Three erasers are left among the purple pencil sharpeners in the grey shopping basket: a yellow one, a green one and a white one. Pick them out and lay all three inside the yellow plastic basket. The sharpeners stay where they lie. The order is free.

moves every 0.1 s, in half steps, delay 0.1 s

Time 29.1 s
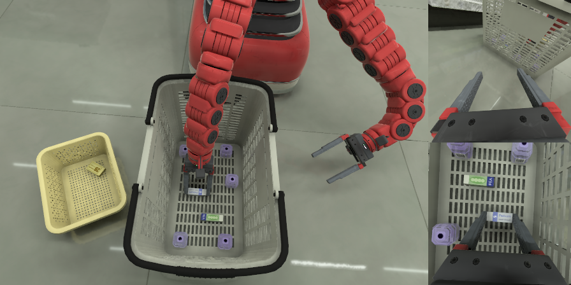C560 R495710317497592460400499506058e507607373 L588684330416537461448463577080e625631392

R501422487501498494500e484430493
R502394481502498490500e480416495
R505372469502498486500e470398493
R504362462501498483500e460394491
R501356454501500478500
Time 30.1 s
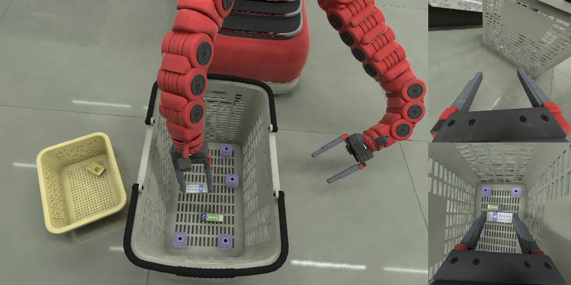C560 R495666305516591461402519505058e498578371 L588684330416537461448463577080e625631392

R469354448503500475500e453472477
R458358452502500477500e434470470
R444366459501502478500
R425376466501502483500
R399402481502504486500 L500498500
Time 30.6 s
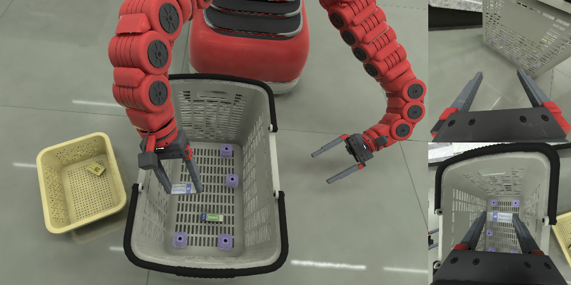C560 R489642296527588462405532506058e489570367 L588684330416537461448463577080e625631392

R376428497502506490500
R361464516501508494500e377490506
R356496531501510498500e389514518
R359528544502512501500e409534527 Le497508503
R363548550502514505500e427546530 L500496500e500504500
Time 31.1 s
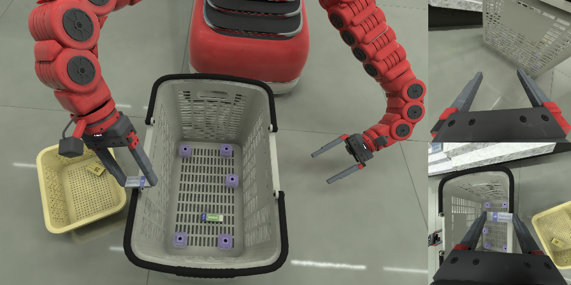C560 R464631296531587462408537511058e468564365 L588685330416538461448463577080e625631392

R370564555501514512500e444542532 Le500498496
R377578558501516516500e461544533
R383588559500516520500e475556535
R389594560501518522500
R394600559500518524500
